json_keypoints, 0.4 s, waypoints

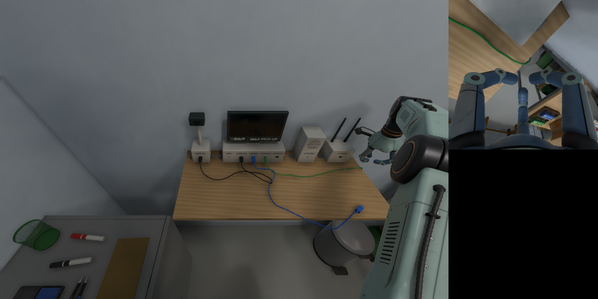R 534 -415 64, 1 -11 -99, 21 -97 11, 22, tips 0 -19 132, 16 9 133, -17 9 133. Base. Head 0 44. Camera 56 209 591, 72 0 -70, 0 -100 0
{"arm": {"points": [532.1, -401.7, 182.9, 529.3, -394.8, 61.3, 538.2, -435.5, 66.0], "thumb": [0.0, -18.8, 132.3], "index": [16.5, 9.5, 132.8], "middle": [-16.7, 9.4, 132.9]}, "base": [0.0, 0.0, 0.000], "head": [0.001, 0.769]}

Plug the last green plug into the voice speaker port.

{"arm": {"points": [532.3, -404.1, 182.0, 529.9, -397.7, 60.4, 538.8, -438.6, 65.4], "thumb": [0.0, -18.7, 132.2], "index": [16.7, 9.6, 132.9], "middle": [-16.5, 9.3, 132.8]}}
